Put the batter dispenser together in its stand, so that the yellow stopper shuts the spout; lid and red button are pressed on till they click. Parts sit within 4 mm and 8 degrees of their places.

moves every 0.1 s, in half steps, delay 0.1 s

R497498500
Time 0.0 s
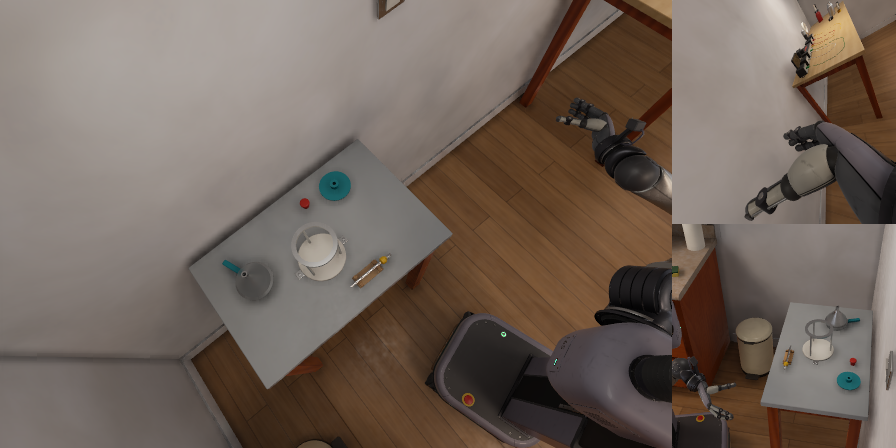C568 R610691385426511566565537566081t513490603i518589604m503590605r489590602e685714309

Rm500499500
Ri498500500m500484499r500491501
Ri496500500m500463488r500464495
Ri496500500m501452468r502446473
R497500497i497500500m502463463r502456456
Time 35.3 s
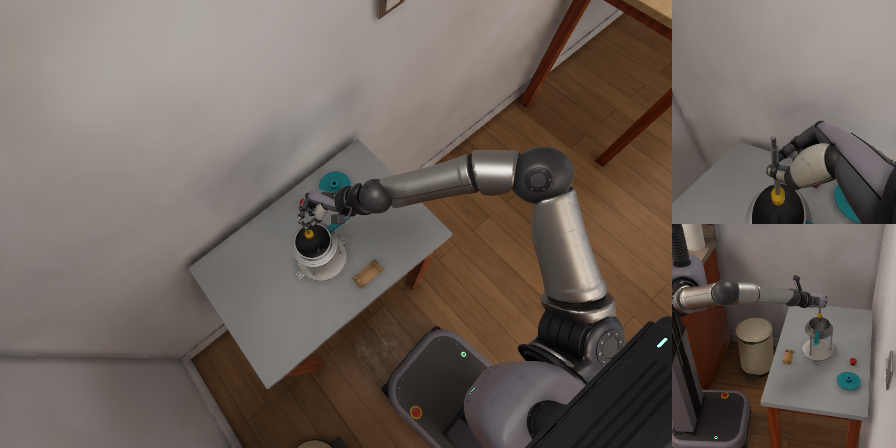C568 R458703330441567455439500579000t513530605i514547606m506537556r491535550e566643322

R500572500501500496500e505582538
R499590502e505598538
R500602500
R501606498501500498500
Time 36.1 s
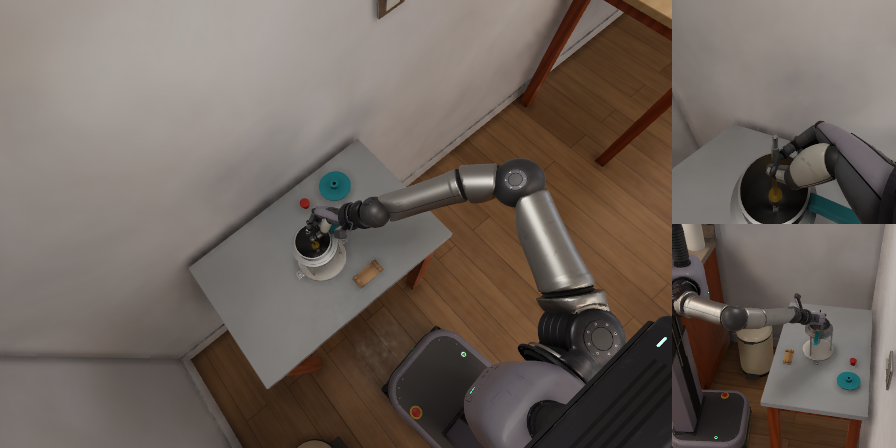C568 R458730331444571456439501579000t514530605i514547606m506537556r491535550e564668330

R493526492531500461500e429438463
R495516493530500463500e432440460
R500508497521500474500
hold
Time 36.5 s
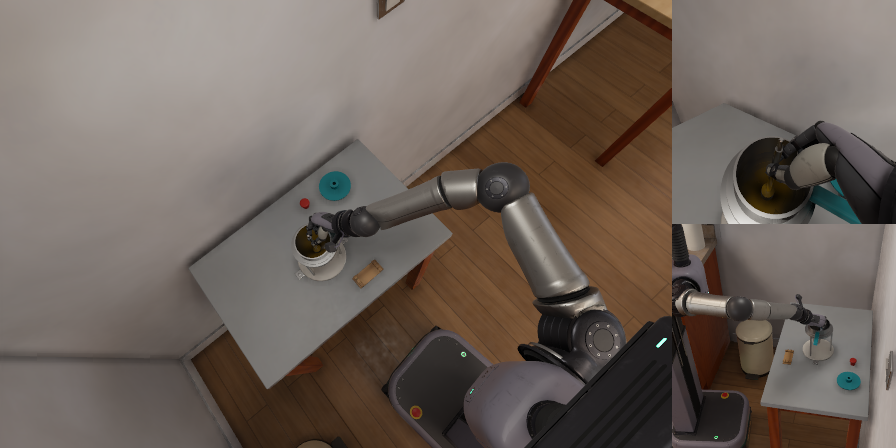C568 R457735330459586468439501579000t514530605i514547606m506537556r491535550e554659325

hold
hold
R500500497
hold
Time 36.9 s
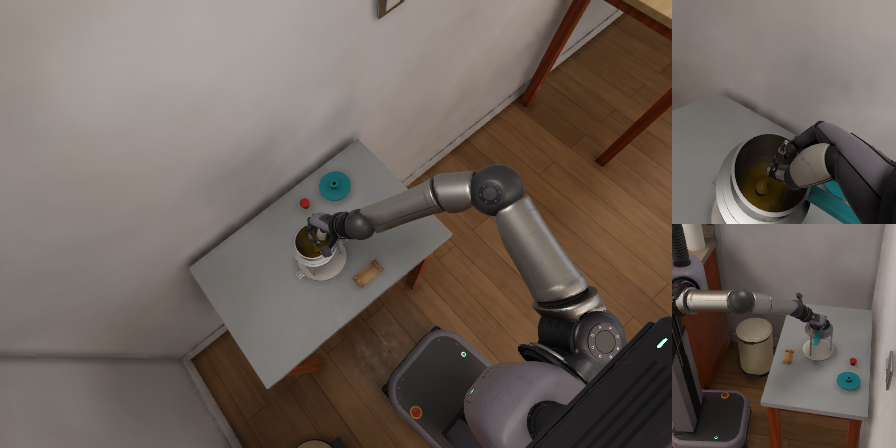C568 R458736330463588471439500579000t514530605i514547606m506537556r491535550e553658324

Rt500506499i501495499
Rt500502500i500498500
R501498498t500499500i500501500
R501496498t500497500i500502500
R503492500t500496499i500503499
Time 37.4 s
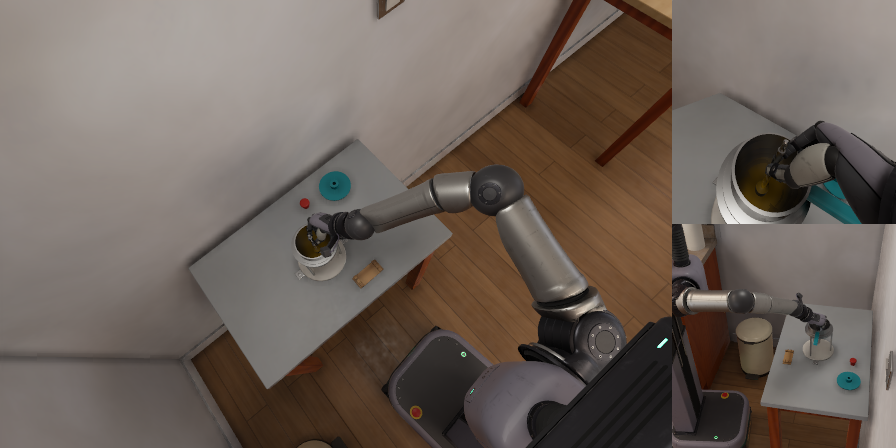C568 R458736330463588471439500579001t514529605i513548606m506537556r491535550e553658324

R504480501t500496500i499504500
R506462502t500489500i499512500m500500502r500499503
R509434505t499486500i499516500r500499504
R512410504r500499504
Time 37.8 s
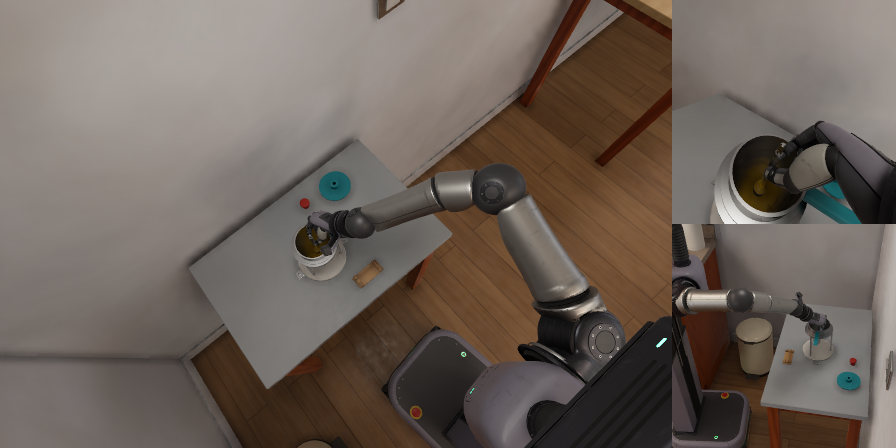C568 R459732331463588471439500579012t514522605i513556606m506537557r491534551e554654323

R512394504500500500500m499500504r500500503e529430483
R510390503m499500504r500500502e534440486
R507404501
R504424501m500500502r500500501
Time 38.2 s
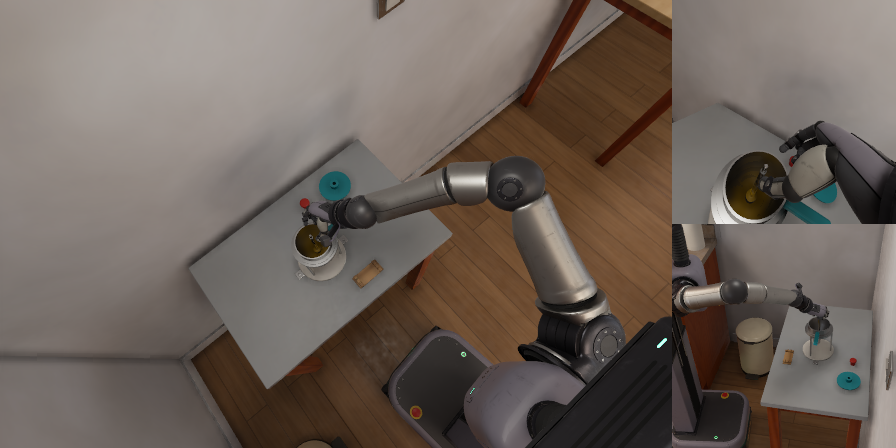C568 R460717332463588471439500579026t513513605i512566606m505537561r491534555e559644321

R501452498
hold
R500488497
hold
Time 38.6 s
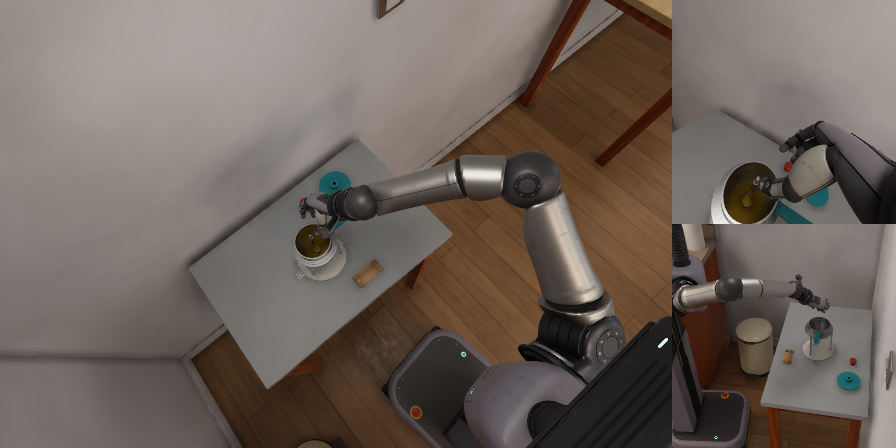C568 R461709333463588471439501579027t513512604i512566606m505537562r491534555e561642320

hold
hold
B501500500
B509496500
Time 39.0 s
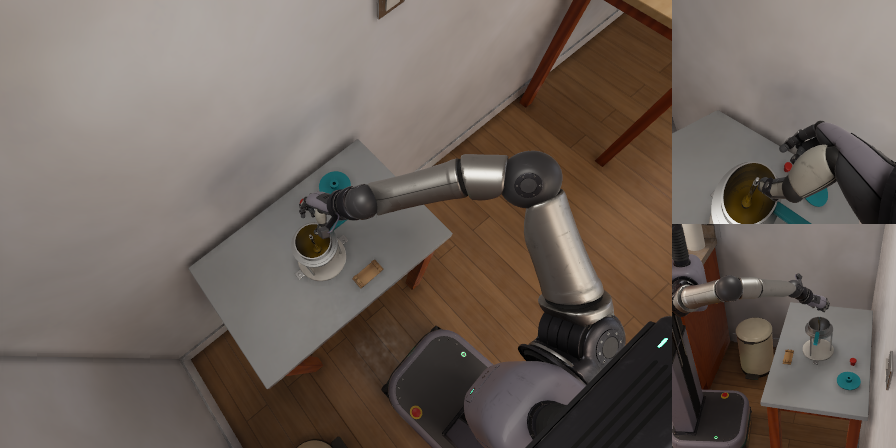C568 R461709333463588471439501579027t513512604i512566606m505537562r491534555e561642320

B523490499
B536484499
B542481499
B539482499
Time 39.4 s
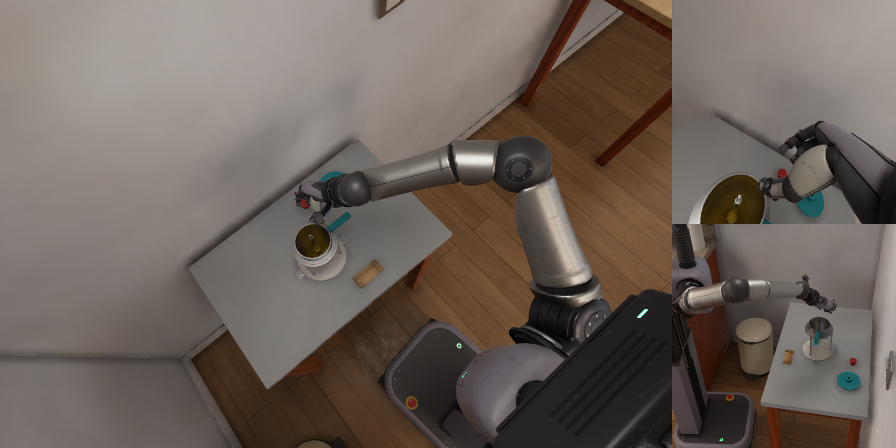C568 R455709346463588471439501579027t513512604i512566606m505537562r491534555e556642334

B528488499
B512496500
B507507500
B512520500
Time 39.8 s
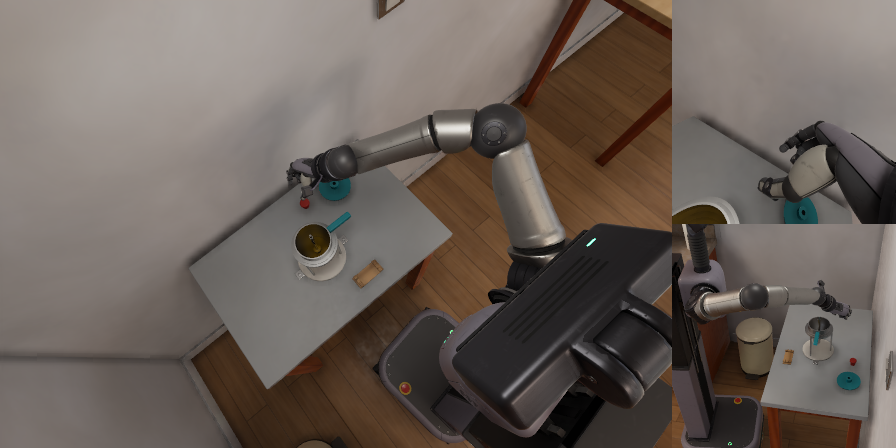C568 R452709354463588471439500579027t513512604i512566606m505537562r491534555e552642341

B522532500
B528539501
B530539501
B524531500
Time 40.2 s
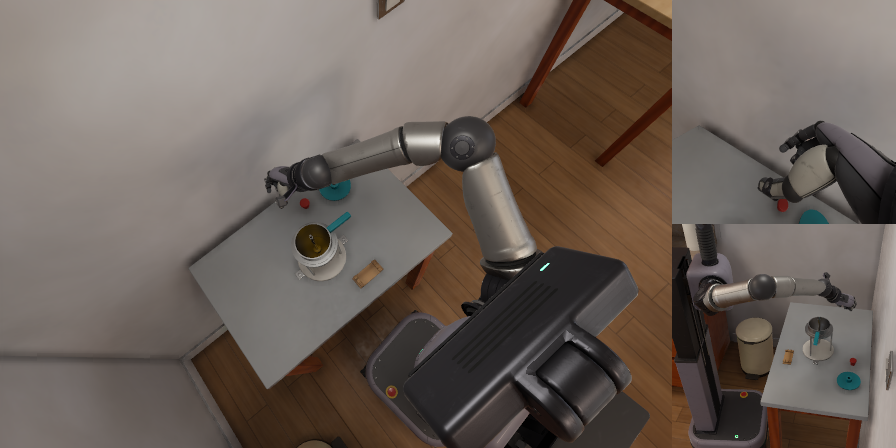C568 R432709350464588471439501579027t513512604i512566606m505537562r491534555e533642338

B514518500
hold
hold
hold
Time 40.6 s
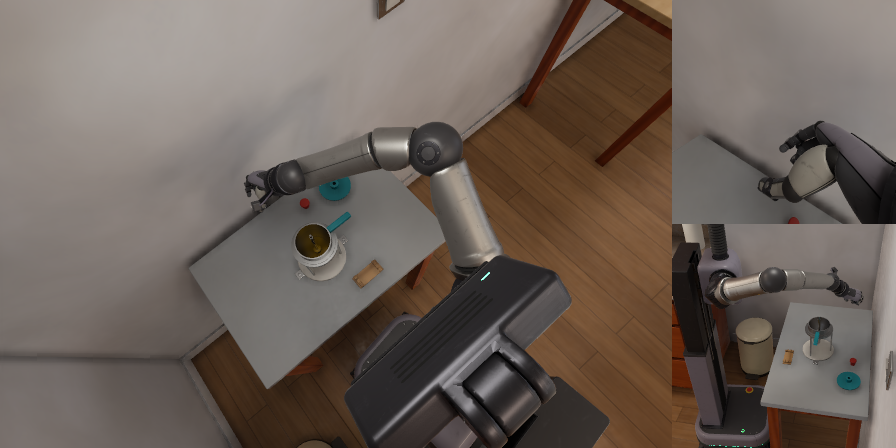C568 R427709349463588471439500579027t513512604i512566606m505537562r491534555e528642337

hold
hold
hold
hold
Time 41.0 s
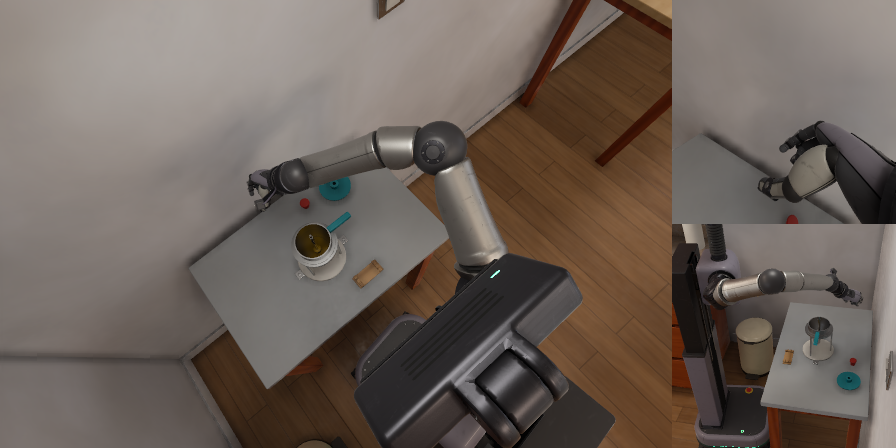C568 R427709349463588471439501579027t513512604i512566606m505537562r491534555e528642337

hold
R517496508499506502500
R531494522497514503500
R560494543497526507500
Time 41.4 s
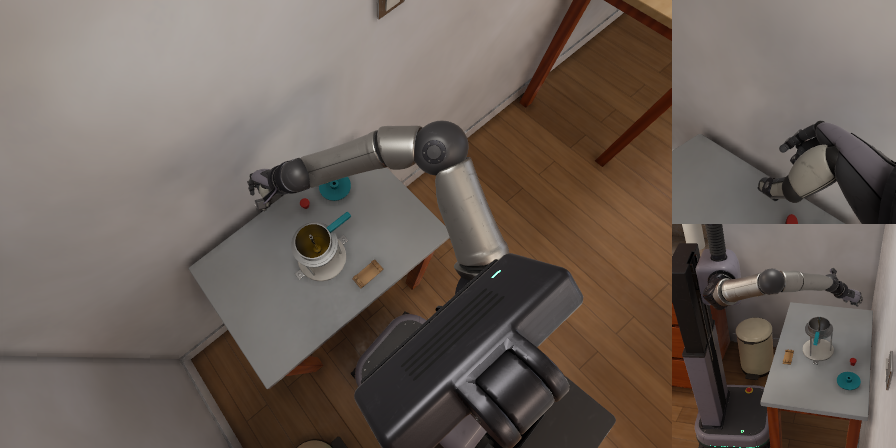C568 R429709351462588471441501581027t513512604i512566606m505537562r491534555e529642337

R584500562494536511500
R599524572493542515500e586516528
R602554574493544515500e591548540
R597584570493544515500e588580547
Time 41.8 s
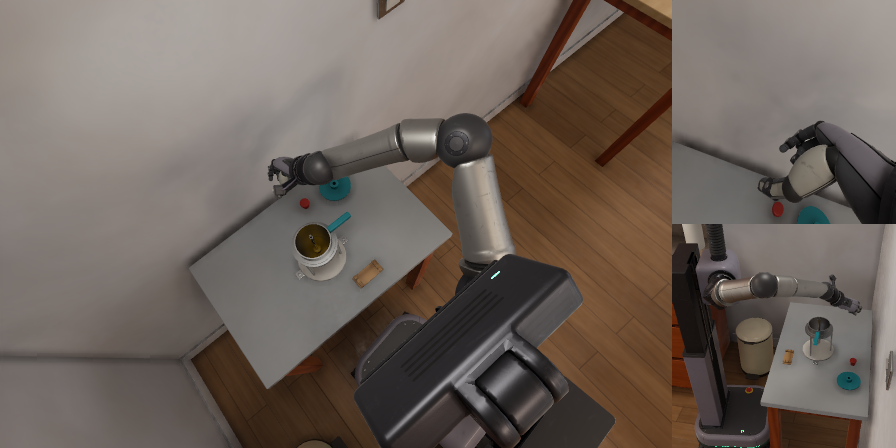C568 R442711362451584478459500591027t513512604i512566606m505537562r491534555e541643341

R591602568496544515500
R585610563496542515500
R580614560499540514500
R577618557499540514500
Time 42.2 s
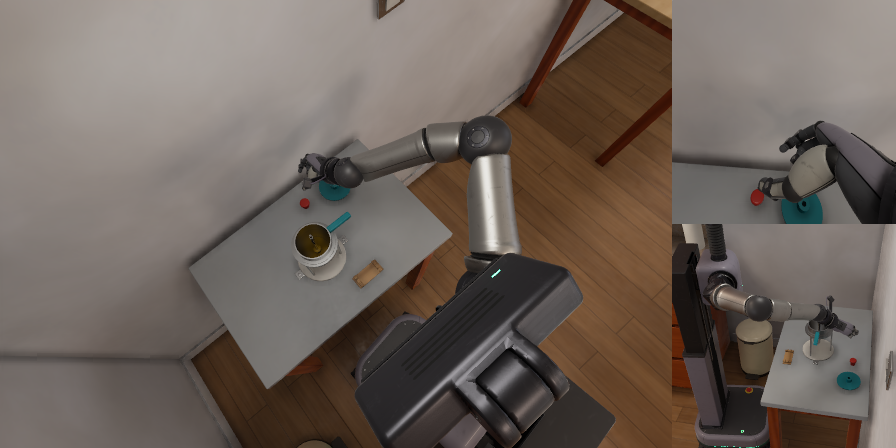C568 R454726371442580486478501597027t513512604i512566606m505537562r491534555e550654346

R576622556502538514500
R576622556502538514500
R574618552502536514500
R565602544501532511500
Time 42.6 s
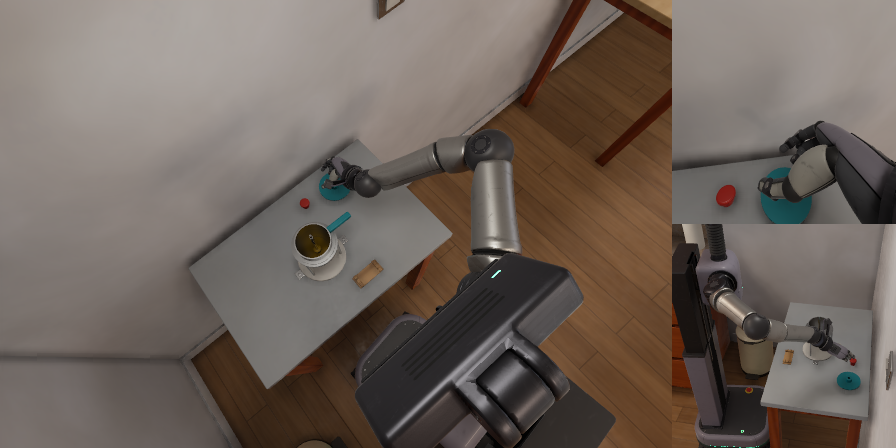C568 R467747382434575500501500600027t513512604i512566606m505537562r491534555e557673349

R551582536501526508500
R534552522501518506500
hold
hold
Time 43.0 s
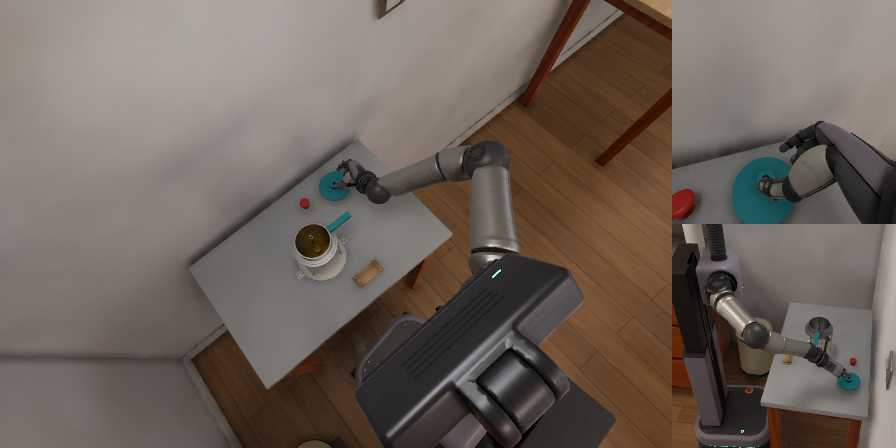C568 R474758387431572508512500599027t513512604i512566606m505537562r491534555e558680349

hold
hold
hold
R493514499t500501500i500499500
R484528500
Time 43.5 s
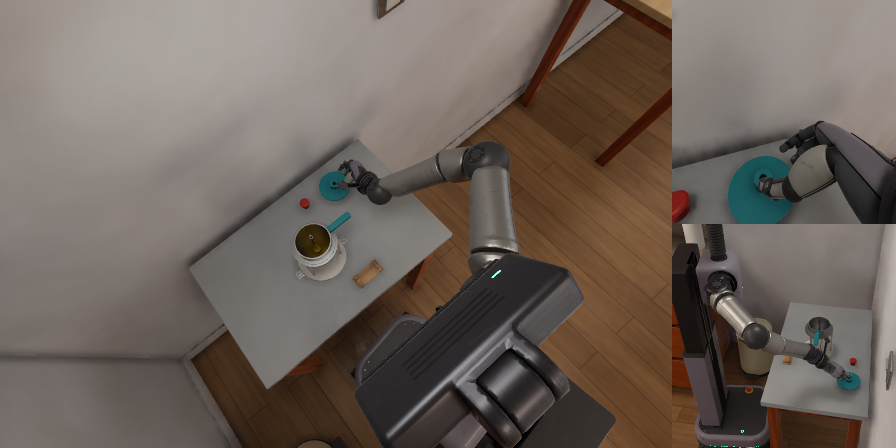C568 R474758387431572509513500599027t513512604i512566606m505537562r491534555e557680349

R480542502
R479548501
R483546499
R486540499
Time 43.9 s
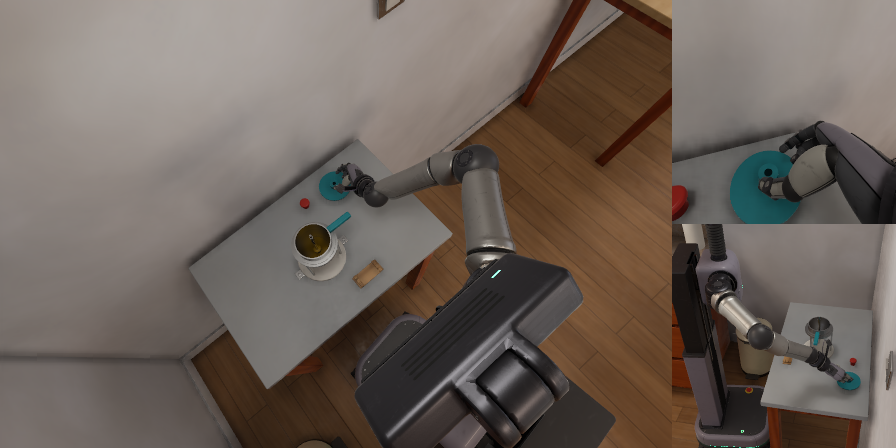C568 R471765388431572509513500599026t513513605i512566606m505537562r491534555e552684349

R488536498
R491532498
R494522498
hold
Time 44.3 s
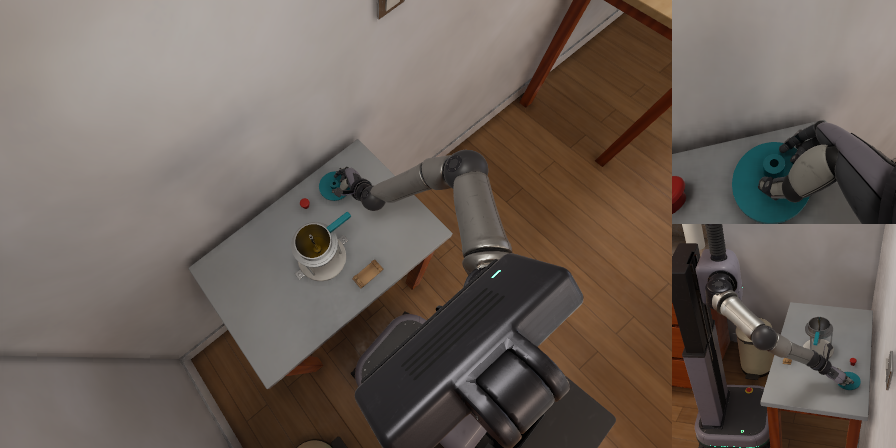C568 R470770388431572509513500599026t513513605i512566606m505537562r491534555e549687349

hold
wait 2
Rt500504500i500495500
Rt500505500i500494500
Ri500494500
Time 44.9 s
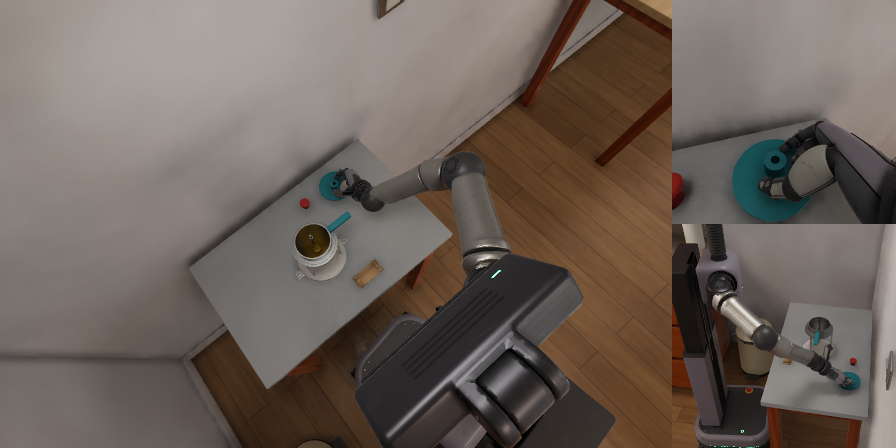C568 R469771388431572509513500599023t513514605i513564606m505537562r491534555e548688349

Rt500504500i500493500
Rt500504500i500493500
Rt500504500i500493500
Rt499500500i500497499
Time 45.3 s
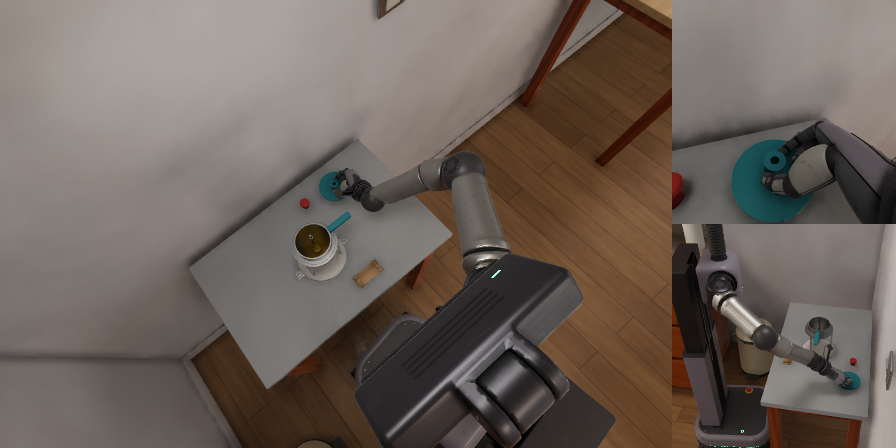C568 R469771388431572509513500599016t513518605i513557606m505537562r491534555e548688349

Rt500505499i501493498m500500499
Rt501510498i502489497m500500497r500500498
Rt501515496i502487496
R498496499m500500497r500500497
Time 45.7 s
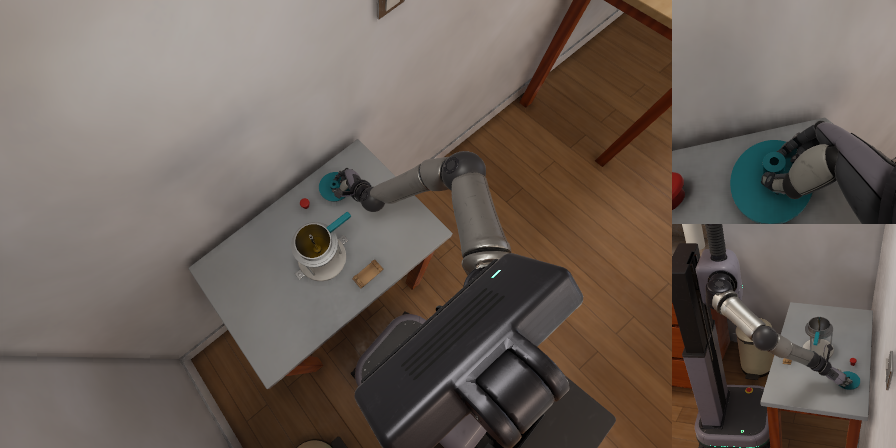C568 R469772388431572509513500599014t513519605i513555605m505537560r491534554e548688349

R498478499i502487496m500500497e512494502
R500456497503498500500r500500498
R499430492503496500500t501509498i501490497m500500497r500500498
R497410482502490501500t500506499i500494498r500500498
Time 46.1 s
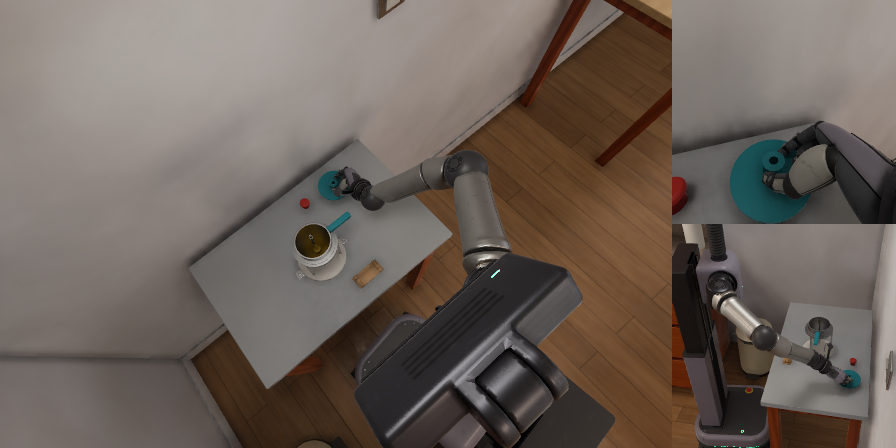C568 R469767388431572509512500599013t513520604i513555605m505537557r491534552e550686349

R493396461500480500500t501506499m500500498r500500498
R489386440500468500500t501507499i501493499r500501498
R485378423500458500500t501509498i501491498m500501499
R483374412500454500500t501510498i502490498m500501498
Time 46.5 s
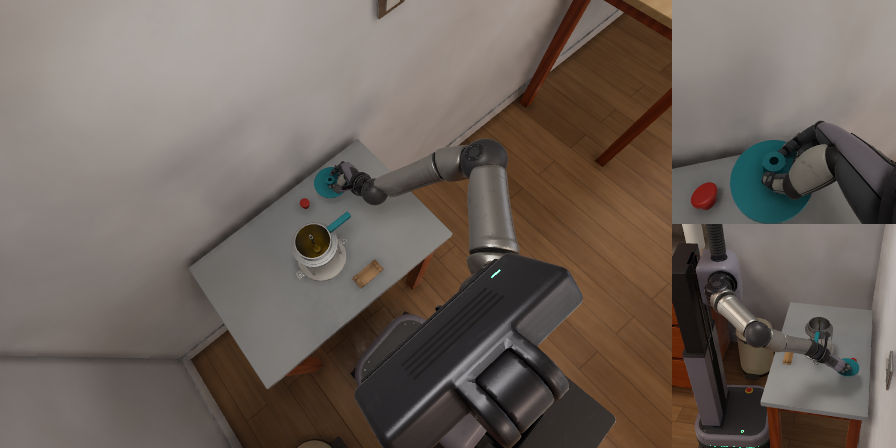C568 R468750380431572499499500600014t513519604i512555606m505537555r491535549e559676349

R480372407500450500500t501511498i502488497r500501498
R478372403500448500500t501512497i502487496e553436481
R478376400500446500500t501514497i502486496m500500499e542434480
R477382394499444502500i502487496r500501499e529424477
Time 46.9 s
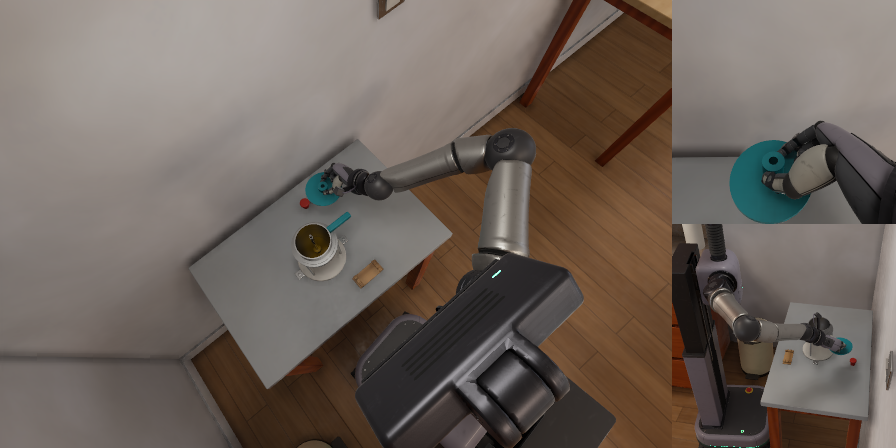C568 R465733367433572483475500597014t513520604i513554606m505538553r491536547e565667347

R475394390500440503500
R475412385502438501500
R473440381500436500500
R471468379500436500500
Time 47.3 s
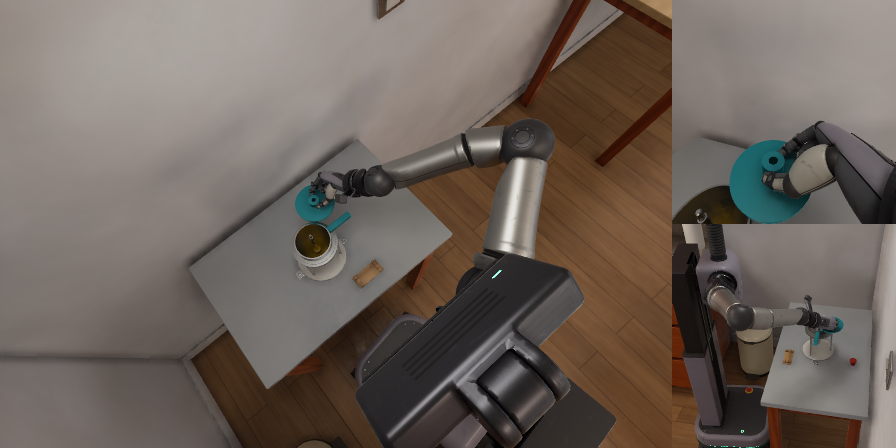C568 R461716347443572461442499582014t513520604i513554606m505538553r491536547e567652343

R474490392500442500500t501510498i501491497
R479502411500452500500t501506499i501494499r500500501
R486504440500468500500i501493498m500500501r500499501
Ri501494499m500500502r500499502
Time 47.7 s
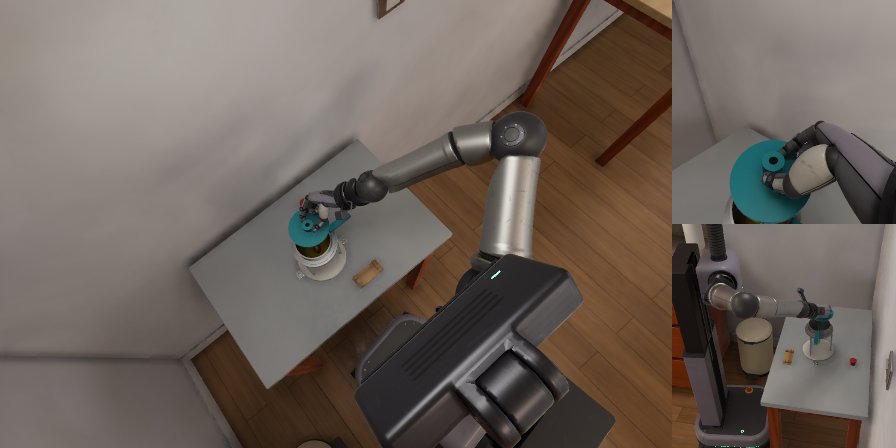C568 R458715332456572446422499563015t513519604i513555606m505538553r491536547e560647342

Ri501493498
hold
hold
hold
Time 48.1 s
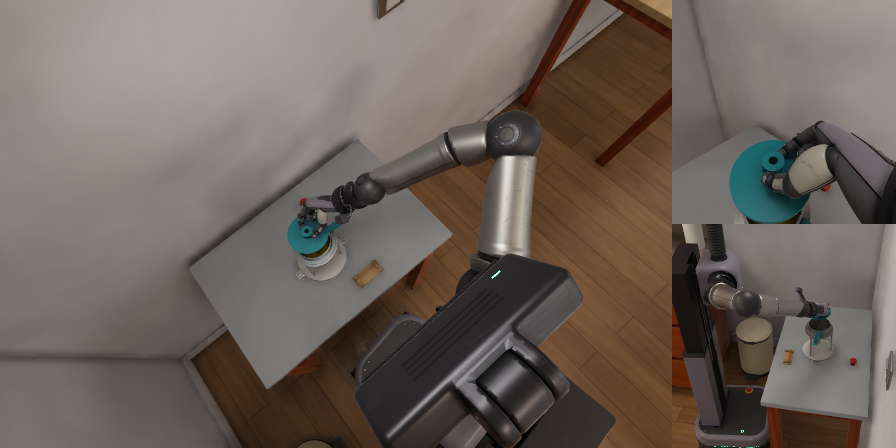C568 R458715330457572445420499561015t513519605i513555606m505538555r491535549e559646342

R499512502
R500526503
R501536506
R502538504499500502500
R500538503
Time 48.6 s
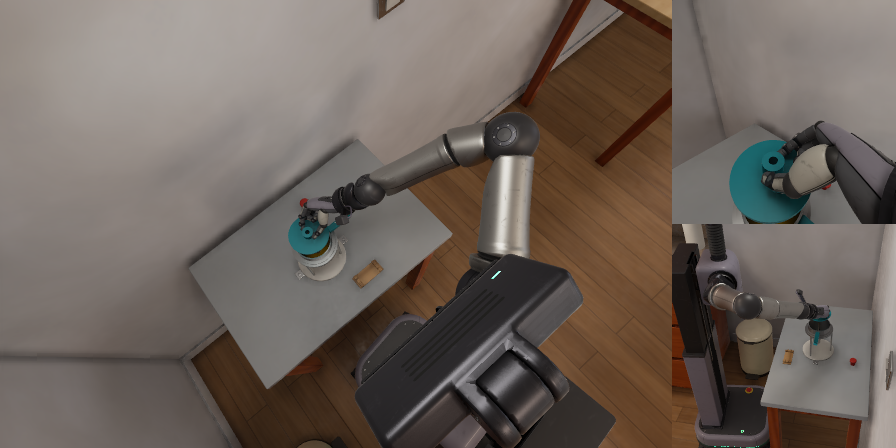C568 R458718331458572445420499560015t513519605i513555605m505538555r491535549e559649344

R500536500
R501532498
R500526497
R500518497
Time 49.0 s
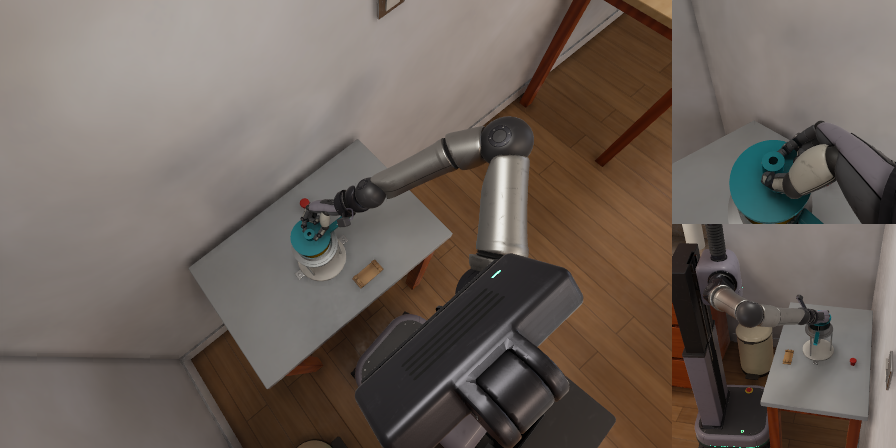C568 R458725331457571444420499560015t513519605i513555605m505538555r491535549e560657346

hold
hold
hold
hold
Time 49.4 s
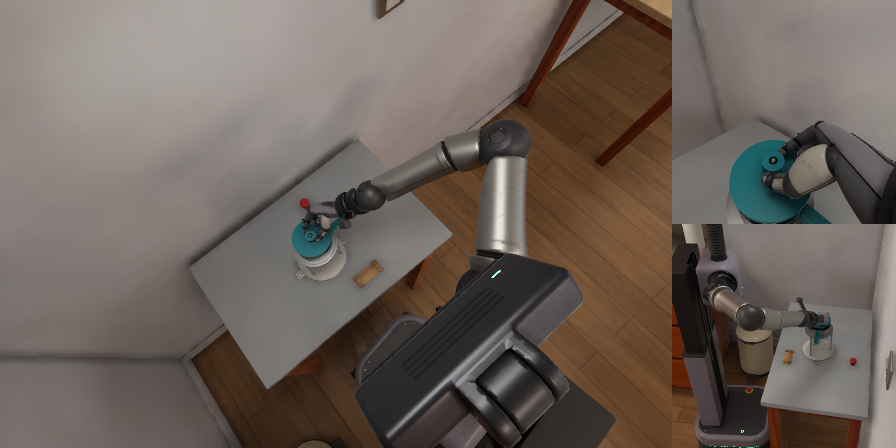C568 R458727331457571445420499560015t513519605i513555605m505538555r491535549e560659347

R498510499
R497520497
R497530497
R497532497
R500534497
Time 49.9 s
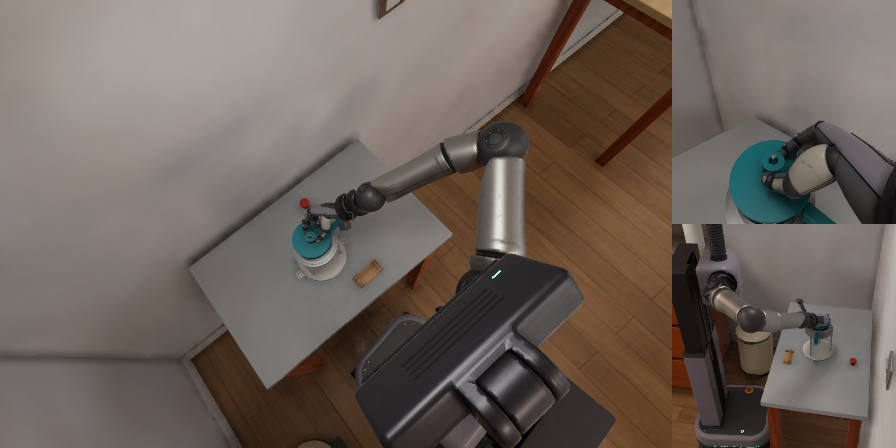C568 R458730331457571444420499560015t513519605i513555605m505538555r491535549e559663348

R500532497
R501532498
R500536497t499508498
R500536497t498509498i500491497
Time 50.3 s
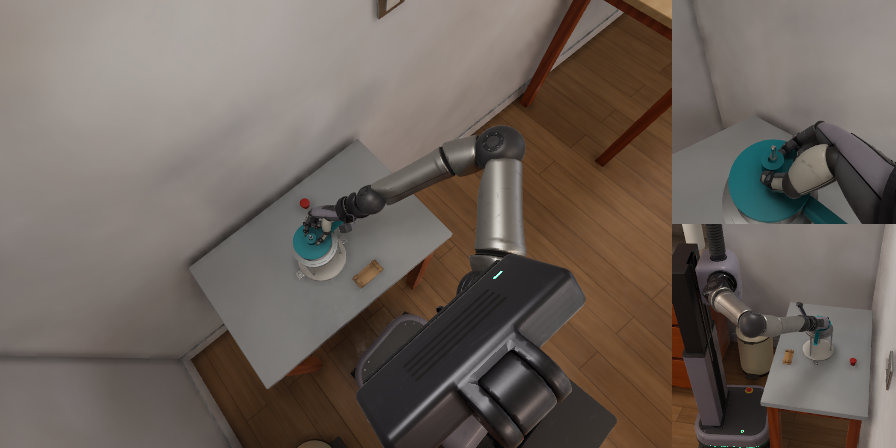C568 R458733331456571445420498560015t515519605i514555605m505538555r491535549e560666348

R498532496t497510498i500489497m500500499r500500499
R498522496t497512498i500488497
R498510496t497513497i500487496m500500498r500501498
R498496496i500486496
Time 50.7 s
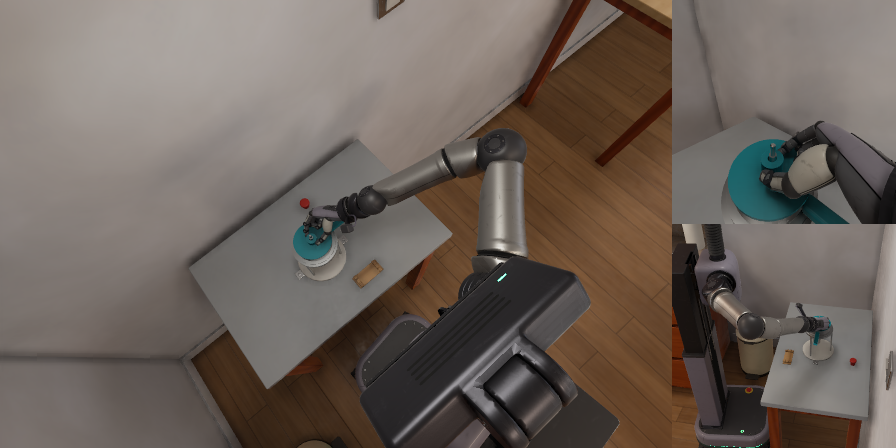C568 R458733332456570445420497560014t516519604i514555605m505538554r491536548e560667348

R498484496i501486496
R500482497t499513497
hold
Rt502512498i502488497
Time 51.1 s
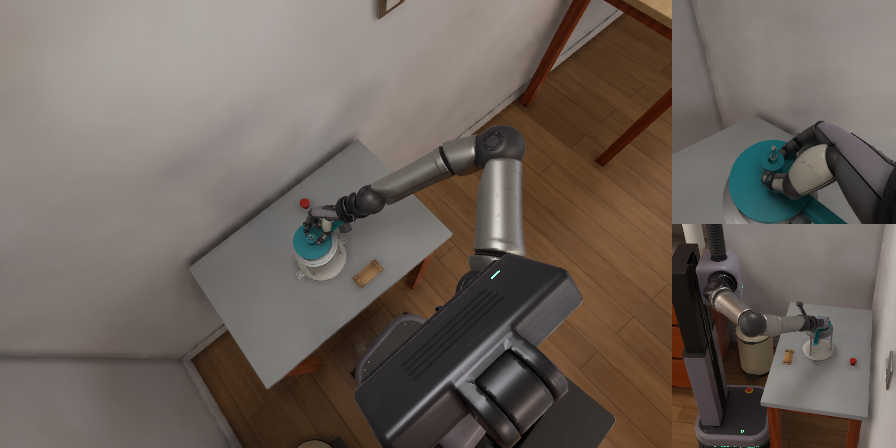C568 R458732331457571445420499560014t513520604i513554605m505538553r491536547e560664348

Rt503513497i502487496
hold
hold
R498504499
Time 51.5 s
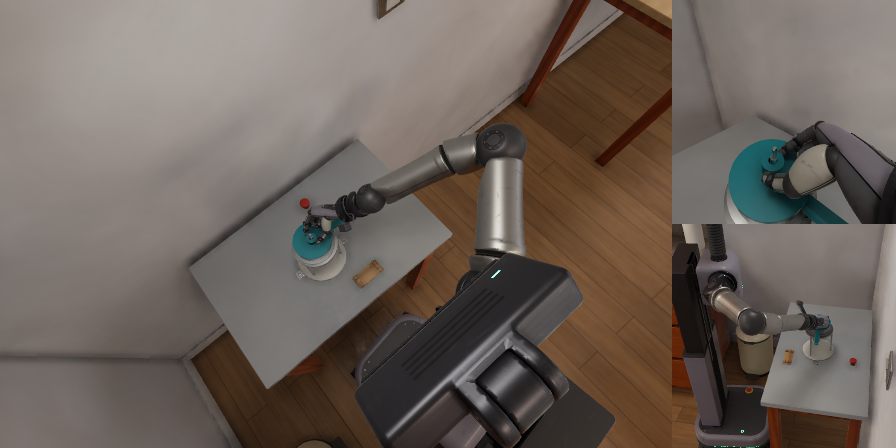C568 R458731331457571444420499561014t513520604i513554605m505538553r491536547e560663348

R498510499
R500510497
R500506497
hold
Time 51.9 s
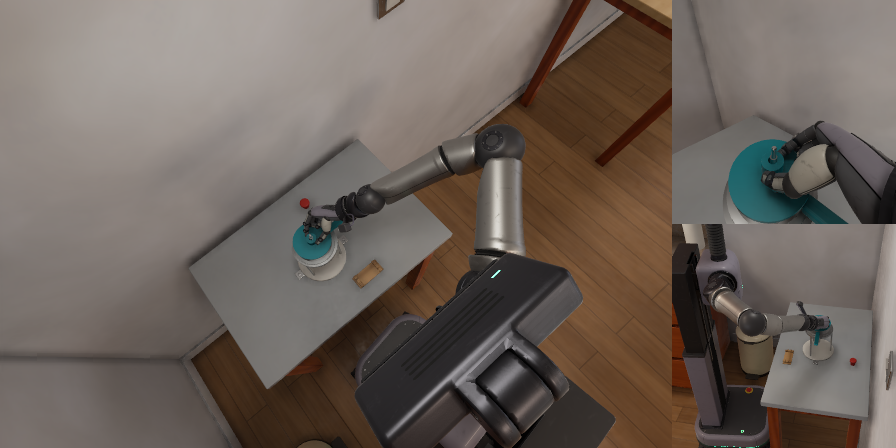C568 R458732331457571444420499560014t514520604i513554605m505538553r491536547e559664348

Rt502511498i501489497
Rt501507499i500493498
Rt501506499i500494498m500500501r500499501
Rm500500502r500499502
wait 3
R500500497
hold
hold
R501500498t501503499i501497499
R500498500t500499500i500499500
R502498501t500498500i500501500
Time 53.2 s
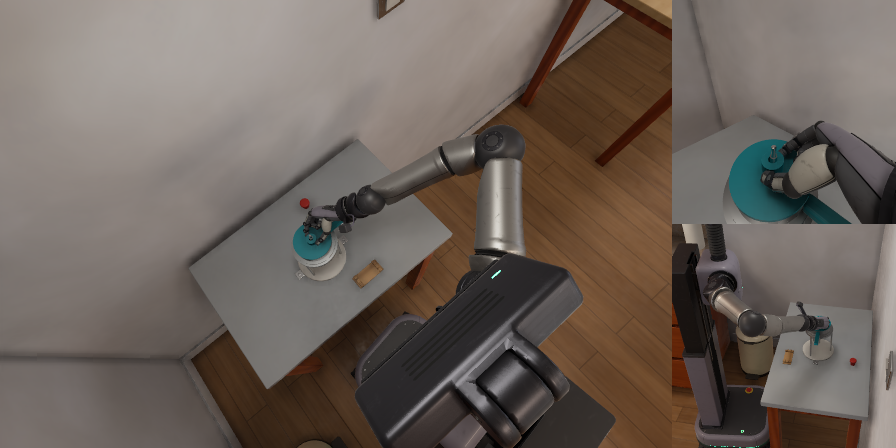C568 R458732331457571444420499560015t514519604i513555605m505538554r491535549e560665348

R503494503t500497500i500503500
R508478509t500496500i500504500
R510462516503496497500t500493500i500510500m500500502r500499502
R506454528512484492500t499493500i500511500m500499504r500499504
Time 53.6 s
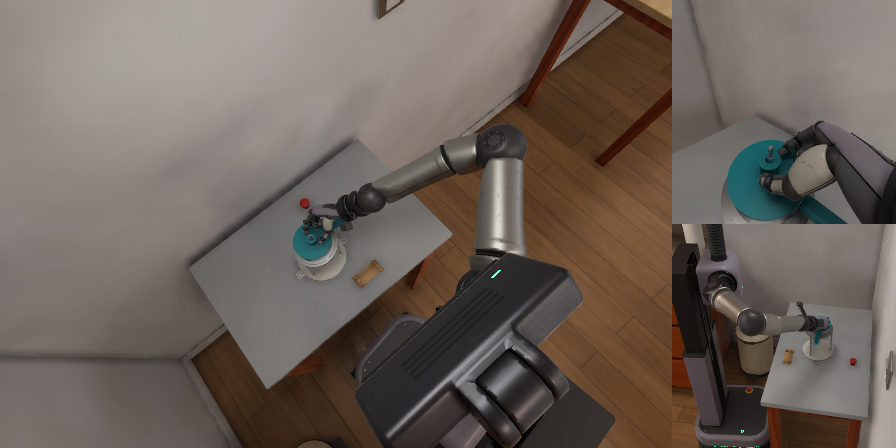C568 R459730333457571444420499560022t514515604i513560605m505538555r491535549e560661347

R499456540525468484500m500500505r500499504
R490464548536456480500m500500505r500499504
R483474553544446477500t499499500m500500504r500499503e386392450
R480484551549442478500e390422452
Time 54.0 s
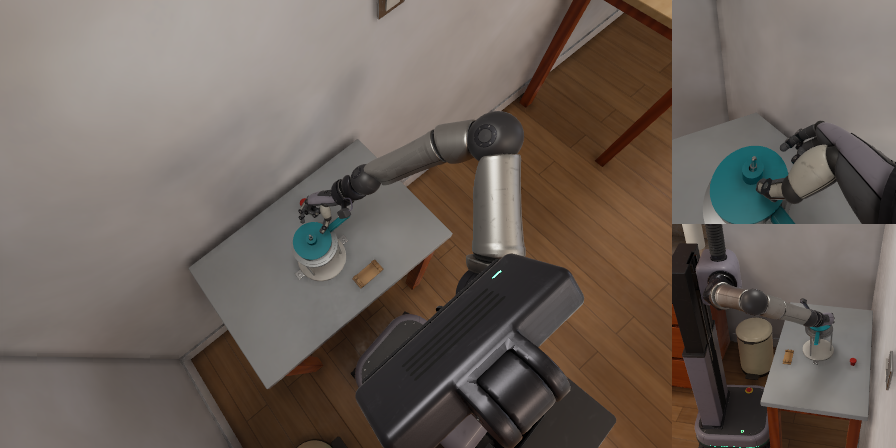C568 R459725340475583450410498543031t513510604i513568605m505537561r491534554e548644342

R478490546552440480500e400450458
R477500541554440487500e421476470
R477508538556440491500
R478518536555440495500
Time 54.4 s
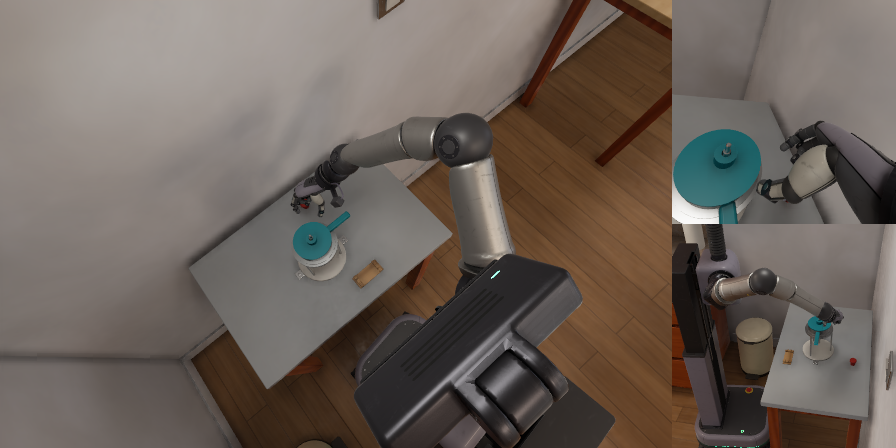C568 R456725348496596471401499511031t513510604i513569605m505537562r491533555e534638336

R480528538554440500500
R480538538555440505500r500500501
R483548537554438510500
R484558539553440514500
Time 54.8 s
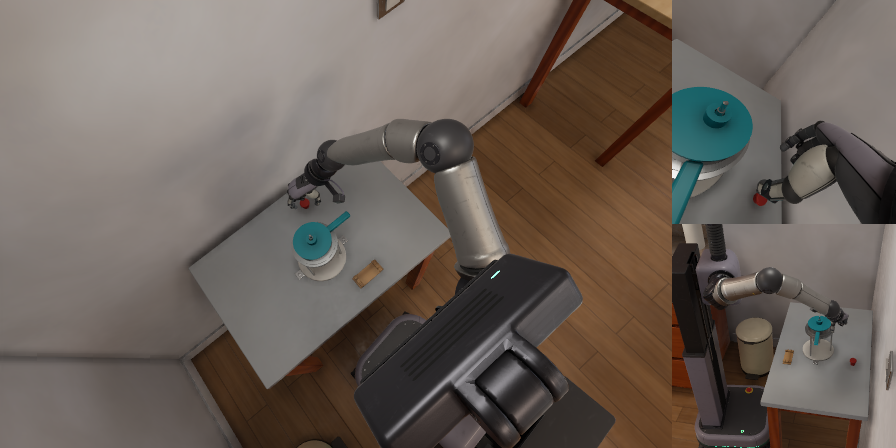C568 R453730355499600499403499478031t513510604i513569605m505537562r491533555e529642338

R486566540552440519500
R487576541551440523500
R487582541548440526500
R489588542545440531500
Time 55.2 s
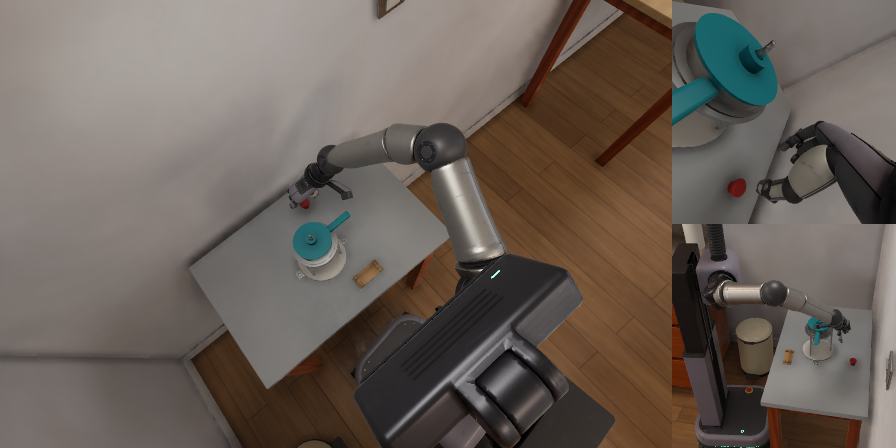C568 R450742362484596523415499447031t513510604i513569605m505537562r491533556e531655344

R492586542542442534500
R494578539536448532500
R498564534529458528500
R500540523521472519500
